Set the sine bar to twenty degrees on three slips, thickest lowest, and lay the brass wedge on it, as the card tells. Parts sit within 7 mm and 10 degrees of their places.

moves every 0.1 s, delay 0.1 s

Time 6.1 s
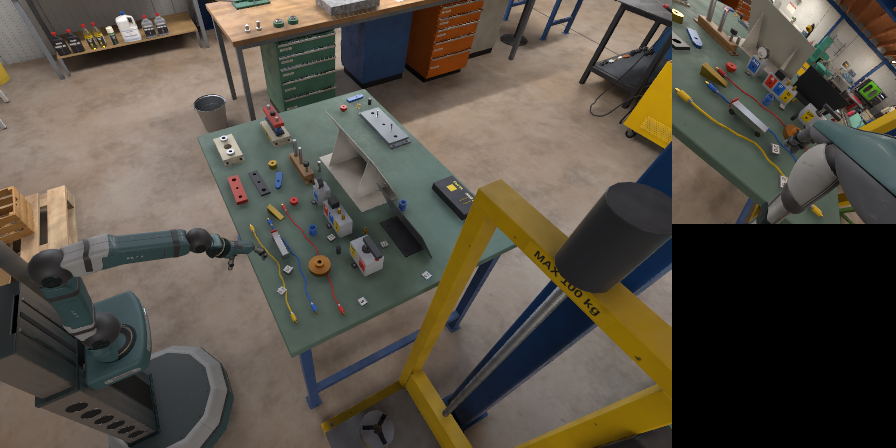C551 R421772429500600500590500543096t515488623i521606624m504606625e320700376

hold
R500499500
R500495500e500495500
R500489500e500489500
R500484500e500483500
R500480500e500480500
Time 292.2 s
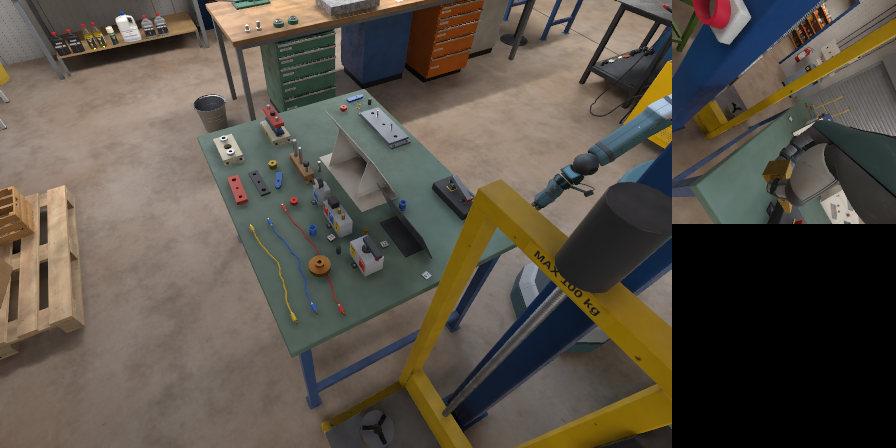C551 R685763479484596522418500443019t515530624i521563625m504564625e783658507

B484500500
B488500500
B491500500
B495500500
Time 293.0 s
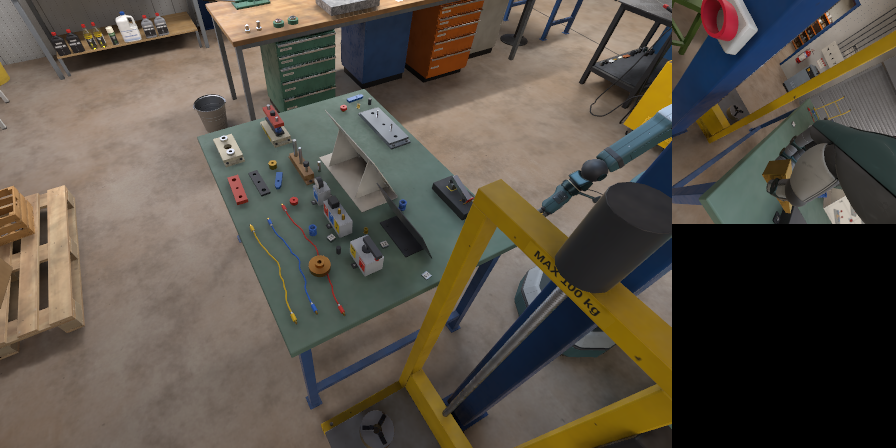C551 R688763473484596522418500443019t515530624i521563625m504564625e787658499

R473504529502503502500
R468505535503503502500
R466506538503503503500
R465506538503503503500
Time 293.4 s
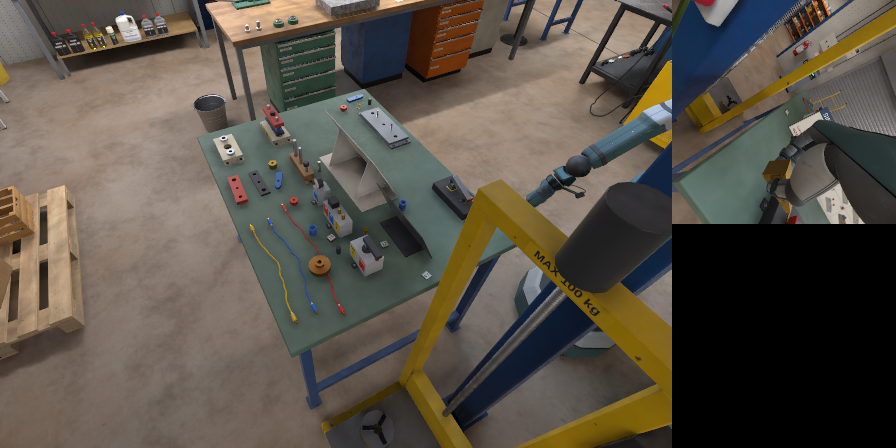C551 R675766487483595527415500447019t515530624i521563625m504564625e778665503

R465506539503503503500
R465506539504503502500t503524491
R466505539504502502500
R466505539504502503500
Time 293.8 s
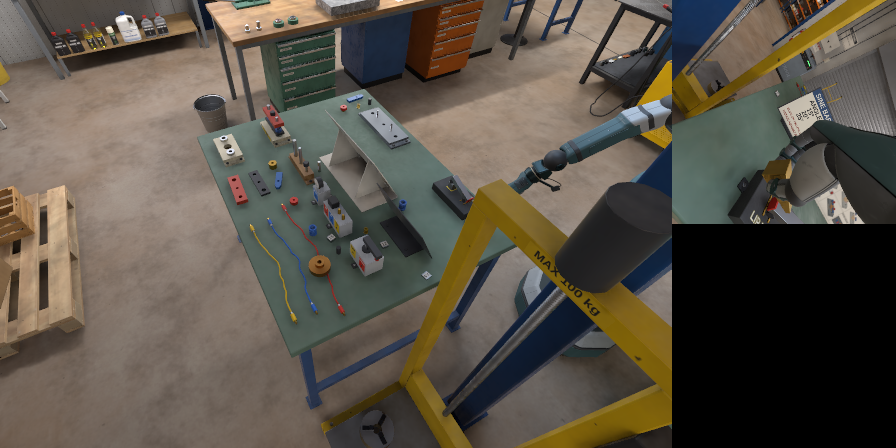C551 R660769503482593532413500450018t515530624i521563625m504563625e769674508

R467506538504502503500
R468506536504502502500
R474504528503501502500
R482502521502501502500
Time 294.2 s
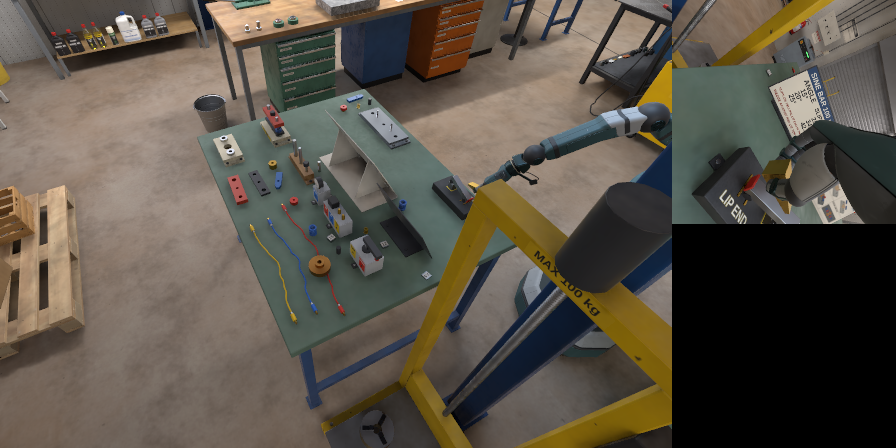C551 R648772516481591537412501452018t516530624i521563625m504563625e763682512

R492499511
R498498505
R500498501
hold
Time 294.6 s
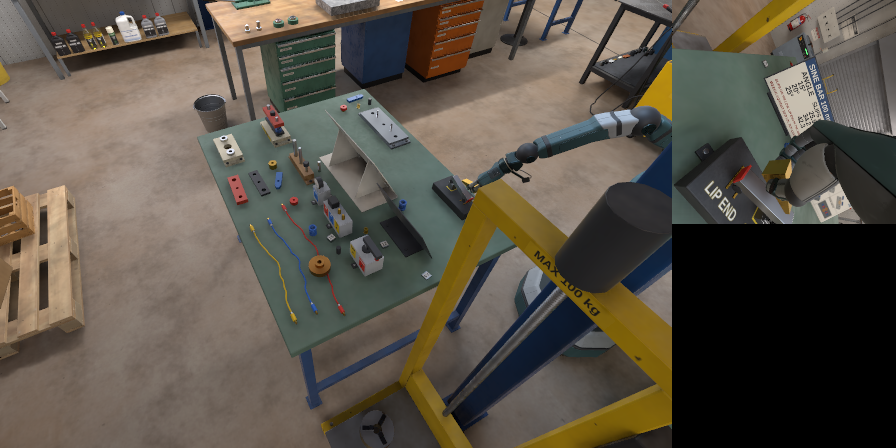C551 R644772520480590538412500453018t516530624i521563625m504563625e760687514

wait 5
R501498500
hold
R501498500
hold
hold
R497506506502499500500
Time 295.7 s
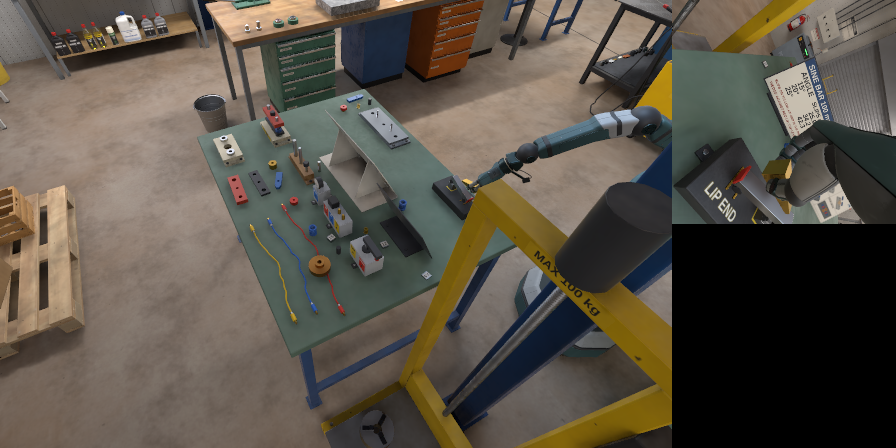C551 R645772520480590538412500453018t516530624i521563625m504563625e760687514

R495513510503498500500
R496517509
R498515504
R500512501
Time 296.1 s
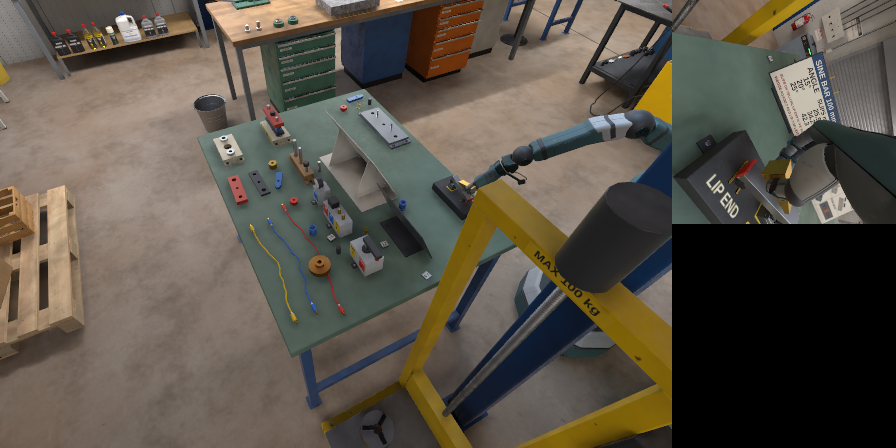C551 R643778523479589540413501451018t516530624i521563625m504563625e757692515

R501510500
R501509501
R501509501
R501508500
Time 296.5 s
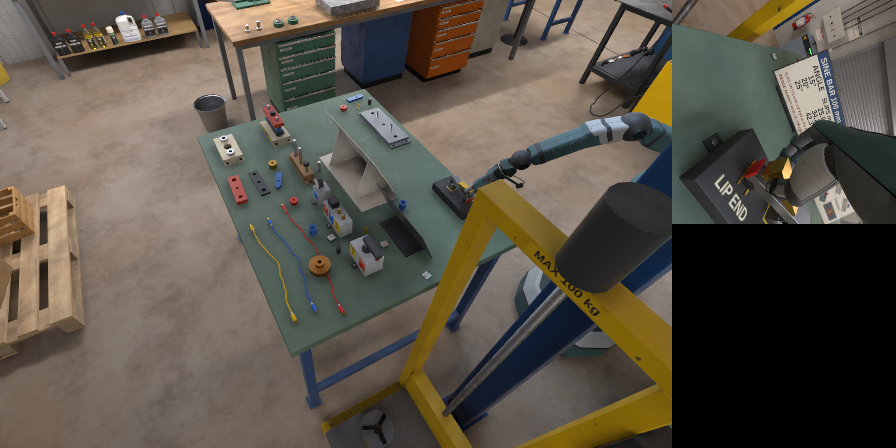C551 R643782523479589540413501451018t516530624i521563625m504563624e757694515

R501506498
R501504498t501525491i500482493
hold
hold
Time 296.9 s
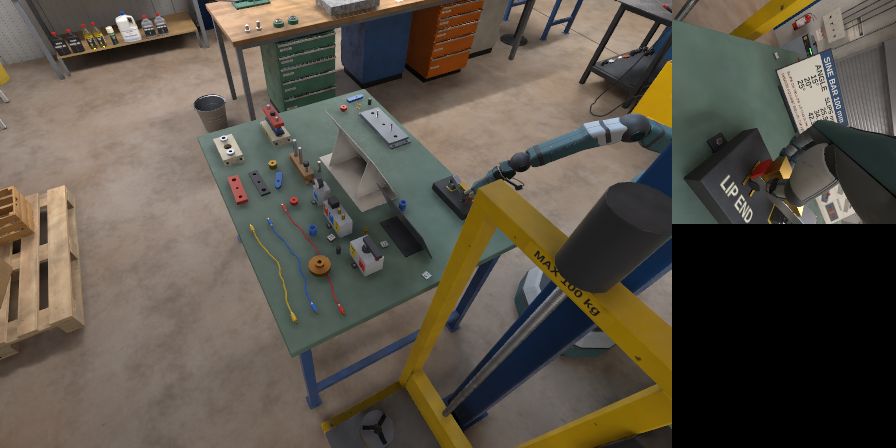C551 R643784522479589540413501451018t516530624i521563625m504563624e756695515

hold
Rt501519494i499487495m500494498
Rt500506499i500496499m500498500
Rt500499500i500501500m500501500
Rt500497500i500503500m500503500
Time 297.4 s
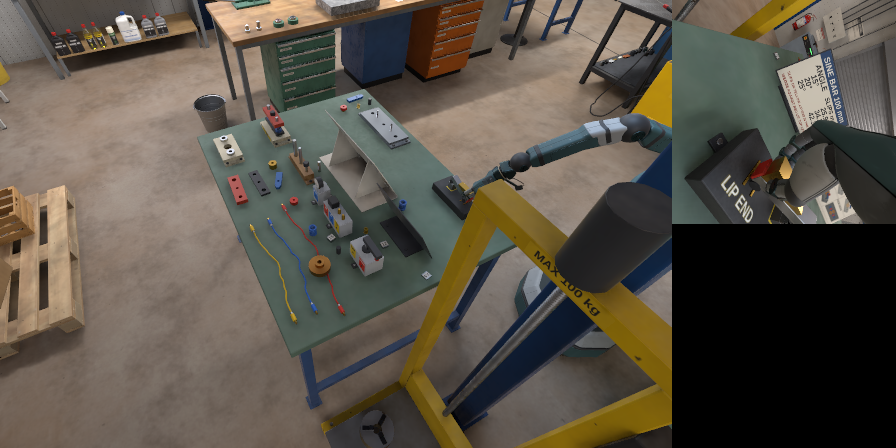C551 R643784522479589540413501451020t515528625i522563625m504564625e756695515

Rt500495500i500505500m500505500
Rt500489499i499512500m500512500
Rt500491500i499510500m500509501
Rt500495500i499506500
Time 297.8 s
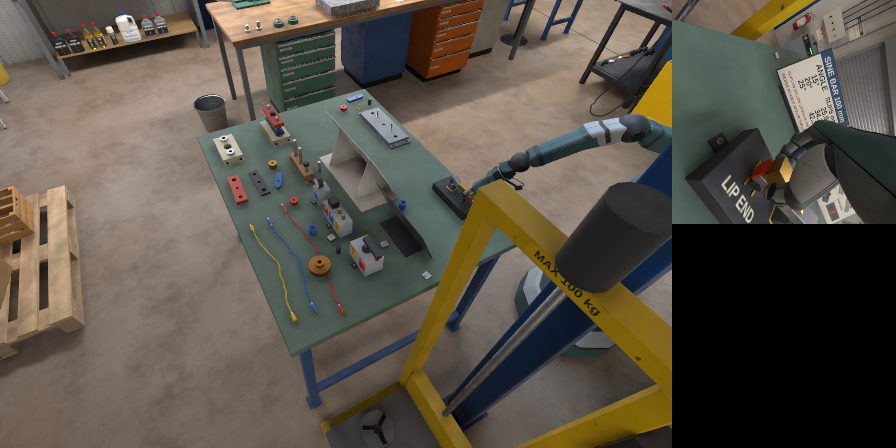C551 R643785522479589540413501451035t515521624i522571625m504572625e756695515

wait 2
R500498500
R501486500
R501472499
R502460496500499500500
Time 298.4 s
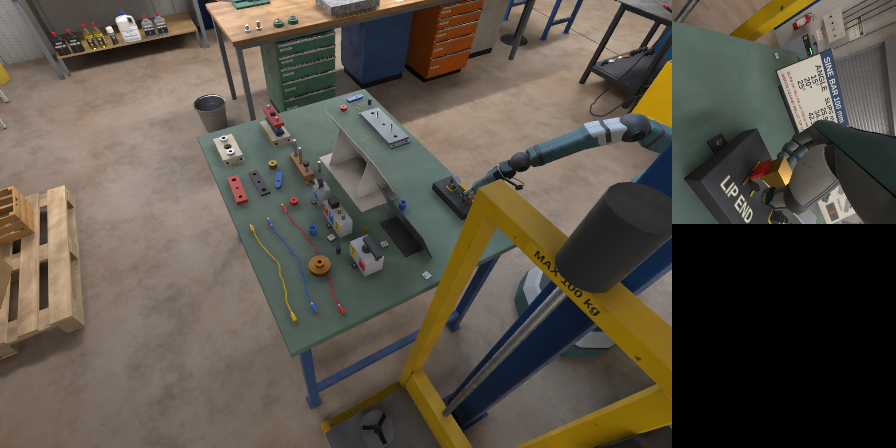C551 R643783522479589540413501451042t515519625i521575625m504575625e757694515

R504455492
R507452488500498500500
R508452486500498500500
R507460488500498500500
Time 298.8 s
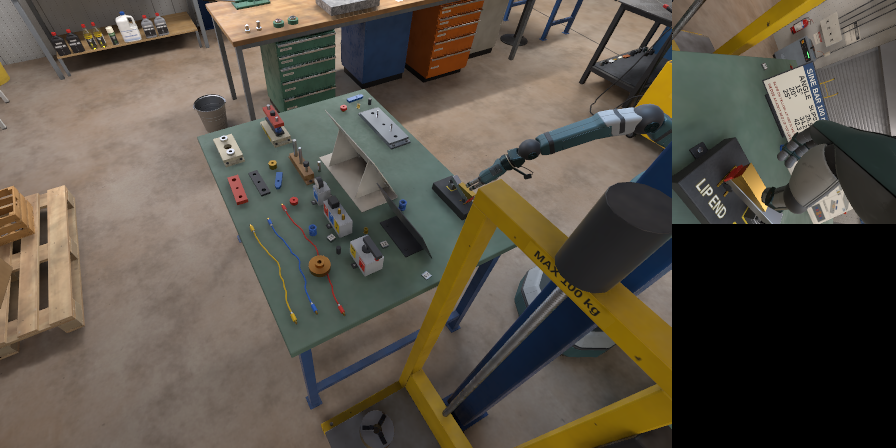C551 R645765519478589540414501450042t515519625i521575625m504575625e762684514

R505472491
R502486495500499499500
hold
hold
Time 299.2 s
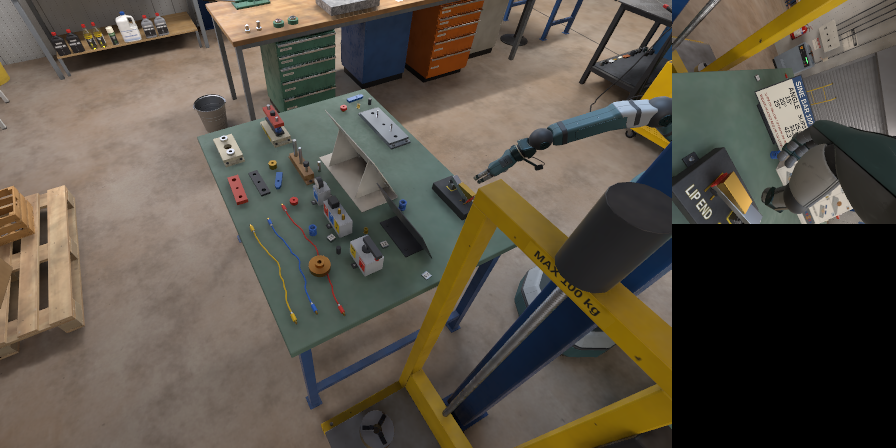C551 R647752515477589539415501448042t515519625i521575625m504575625e766677512

hold
R501500500
hold
hold
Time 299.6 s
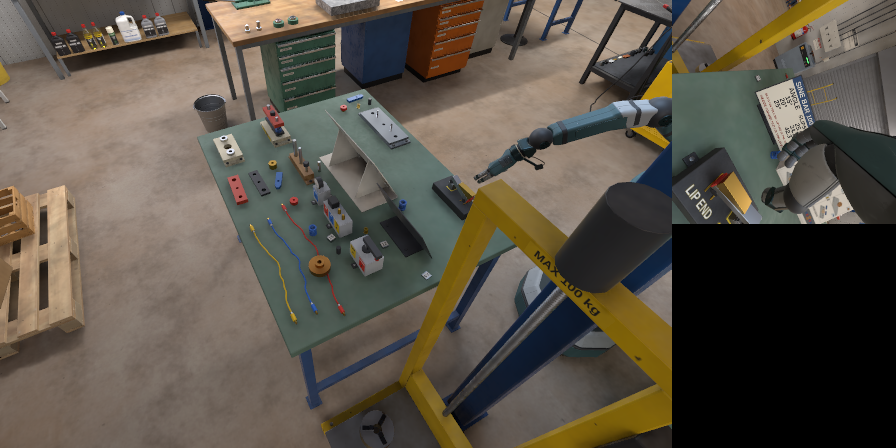C551 R647752515478589539415502448042t515519625i521575625m504575625e766678512

hold
hold
hold
R500500500
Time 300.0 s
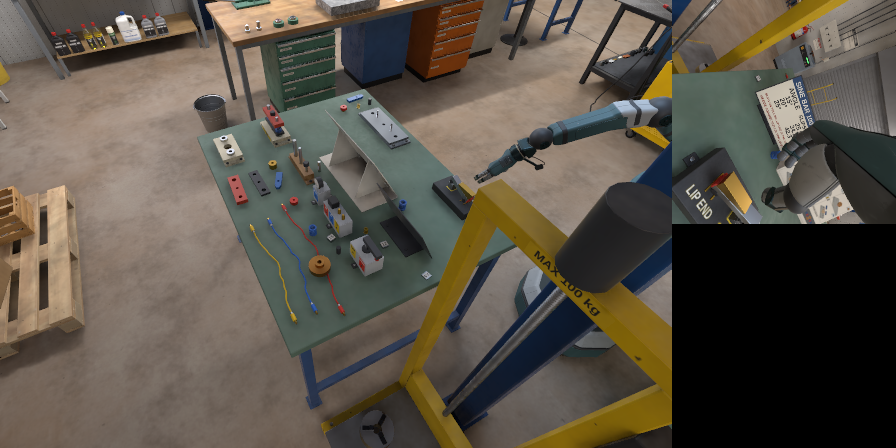C551 R647752515478589539415502448042t515519625i521575625m504575625e766677512

hold
hold
hold
hold
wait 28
done
